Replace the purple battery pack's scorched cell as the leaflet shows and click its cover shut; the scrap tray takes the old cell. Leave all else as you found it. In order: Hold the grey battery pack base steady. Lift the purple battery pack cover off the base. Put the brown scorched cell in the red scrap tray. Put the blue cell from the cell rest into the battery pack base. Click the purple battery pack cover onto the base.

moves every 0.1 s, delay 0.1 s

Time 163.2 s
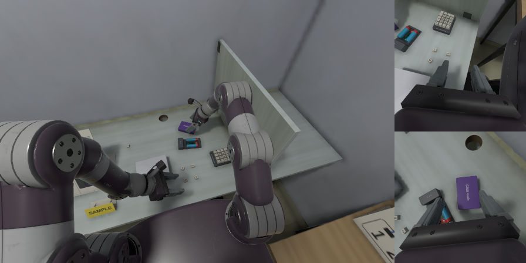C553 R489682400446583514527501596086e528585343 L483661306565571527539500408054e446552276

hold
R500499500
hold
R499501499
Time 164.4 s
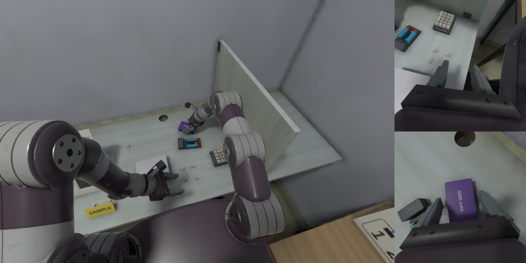C553 R484694403447583517530500595086e525597346 L483661306565571527539500408054e446552276

hold
R500498499500501501460
R500499499500501500460
R500499499500500500460
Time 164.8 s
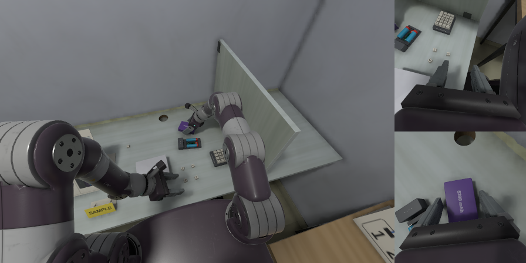C553 R485694403446583517531500595066e525596346 L483661306565571527539500408054e446552276

R500499499500500500490
R500499500500500500490
R500499499500500500490
hold
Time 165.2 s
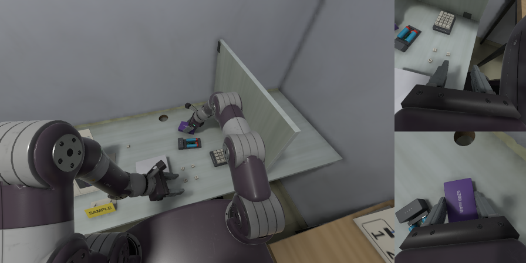C553 R484694403447583517530500595065e525597346 L483661306565571527539500408054e446552276

hold
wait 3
R500487499
R501475497500499500500
R505470486500494499500
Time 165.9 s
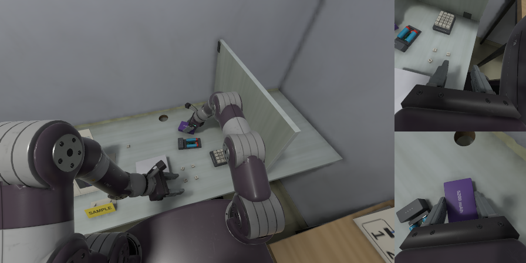C553 R485691403446583517531500595065e525592344 L483661306565571527539500408054e446552276

R510473473500489499500
R513479465500485499500
R515487462499483500500
R516495460499482500500
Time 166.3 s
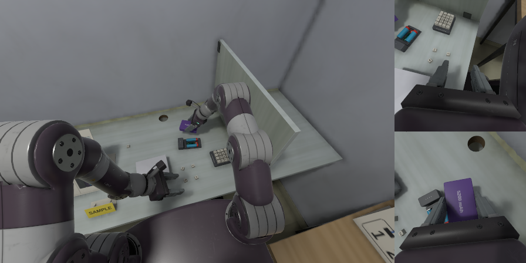C553 R489681392445583509514498599065e529581340 L483661306565571527539500408054e446552276

R516502461499483500500
R513507467499486500500
R509509475499489500500
R505506485499493500500
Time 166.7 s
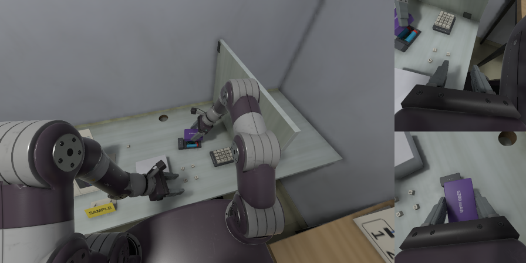C553 R495682378444583496492499600065e532579338 L483661306565571527539500408054e445552276

hold
hold
hold
R495508499500501500500
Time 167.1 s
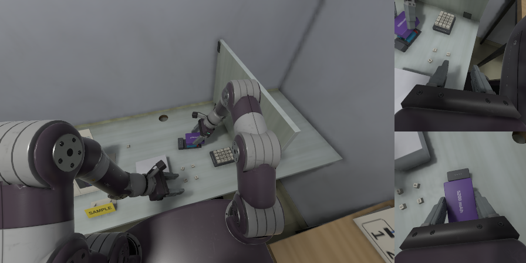C553 R496684375444583493488500599065e532579339 L483661306565571527539500408054e446552276

R491516499
R490515499500501501500
R492509499
R496508499
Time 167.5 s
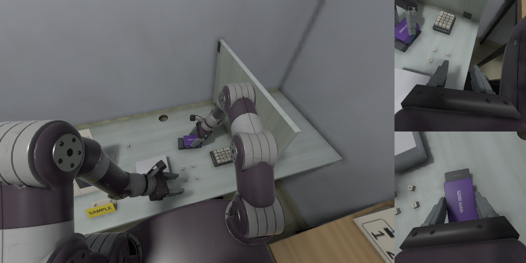C553 R492690375444582494490500599065e530584340 L483661306565571527539500408054e446552276

R499510498
R499510499
R500510499
R500509499
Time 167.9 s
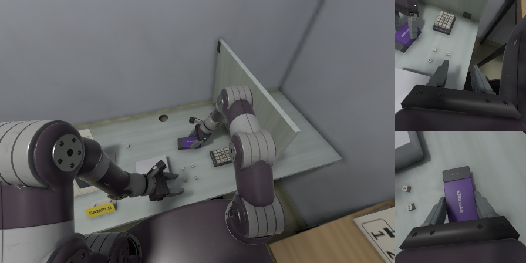C553 R492693376443582494490500599065e530587342 L483661306565571527539500408054e446552277

R500512499500500499500
R500512499
hold
hold
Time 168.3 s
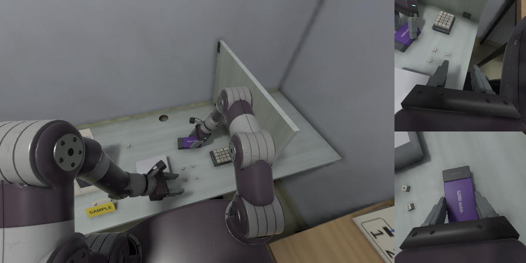C553 R492694377443582494490500599065e530588343 L483661307565571528539500408054e446552278

R500507499
R500502499
R500497499
R500493499
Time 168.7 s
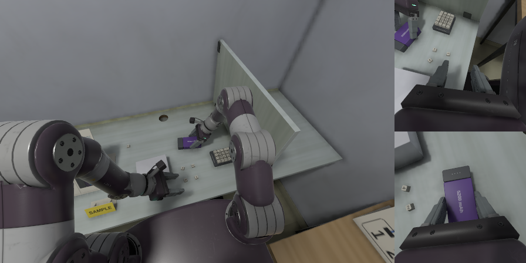C553 R492693375443582494490500599065e530587341 L483661306565571527539500408054e446552276

R500493498
R500495498
hold
hold
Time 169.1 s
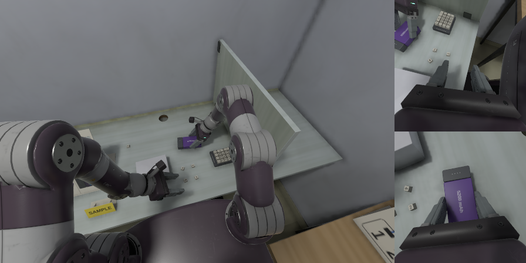C553 R492692375444583494490500599065e530586341 L483661306565571527539500408054e446552276

hold
hold
R500501499
R500504499500500500511
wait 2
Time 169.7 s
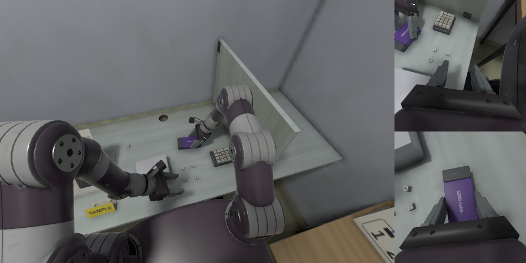C553 R492693375444583494490500599076e530587341 L483661306565571527539500408054e446552276

hold
R500498499
R500489499
R500479499
R500475499
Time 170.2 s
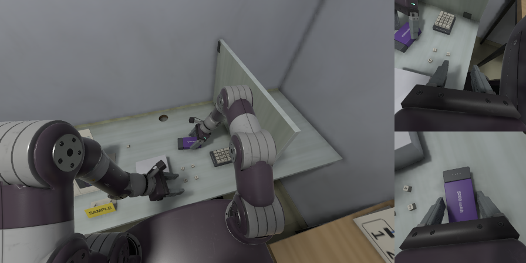C553 R492690375444583494490500599076e530583340 L483661306565571527539500408054e446552276

R500475497500501501507
R499477485500505503500
R498481470501509504508
R499484461501512506500
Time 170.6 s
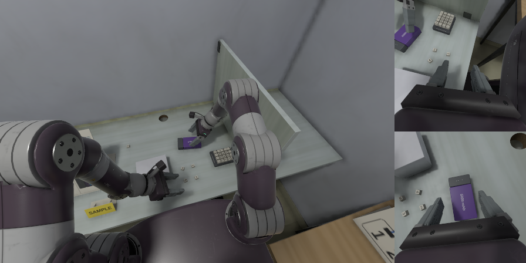C553 R492680371442581498495499600091e531573333 L483661306565571527539500408054e446552276

R499488457500514507503
R499493457500514508500
R499496458500513508500e502493481
R499499464500511506500e501497487
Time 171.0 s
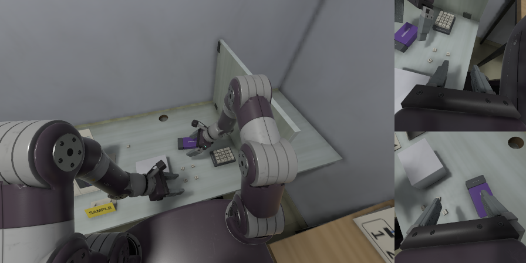C553 R491676354434575512516498599094e533567323 L483661306565571527539500408054e445552277

R499501473500508505500
R499501485499504503500
hold
hold
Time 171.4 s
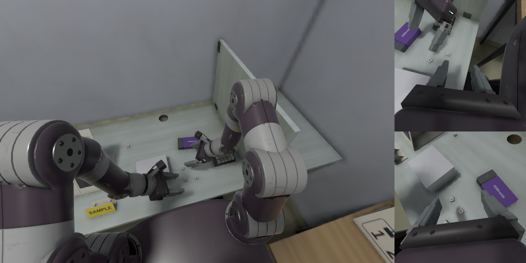C553 R491676344432571519526500596094e533567321 L483661306565571527539500408054e445552277

hold
hold
hold
hold
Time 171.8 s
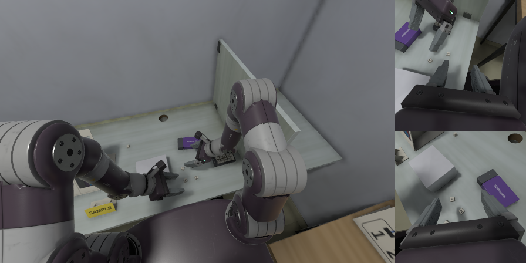C553 R491676344432571518526500597094e533567321 L483661306565571527539500408054e445552277

hold
hold
R500499499
hold
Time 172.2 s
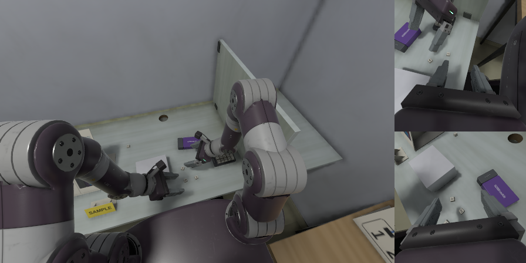C553 R491676344432571518526500597094e533567321 L483661306565571527539500408054e445552277

hold
